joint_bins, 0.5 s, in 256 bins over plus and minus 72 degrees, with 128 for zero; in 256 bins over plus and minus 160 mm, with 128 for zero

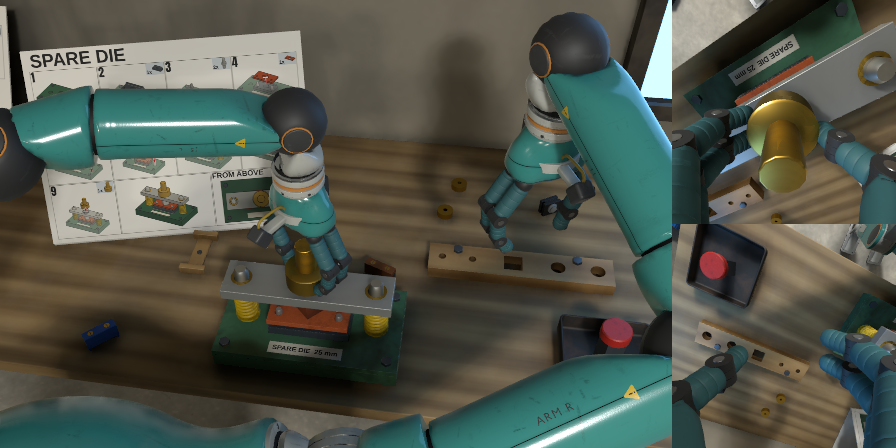R joints -12 108 68 96 -70 116 95, 378 -467 227, 0 0 -100, -30 95 0, 59, tips 0 -39 146, 12 38 146, -12 37 146. L joints 149 11 -92 67 -55 82 129, 406 -199 135, 0 0 -100, 68 73 0, 47, tips 0 32 146, 12 -32 147, -12 -31 146. Torso joints 383. Base. Camera -231 -252 844, 71 1 -70, -1 -100 -3

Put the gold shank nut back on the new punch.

128 128 128 128 128 128 128 122 128 128 128 128 128 128 128 128 128 119 128 142 129 114 136 31 65 128 128 128 128 128 128 128 128 128 128 128 128 128
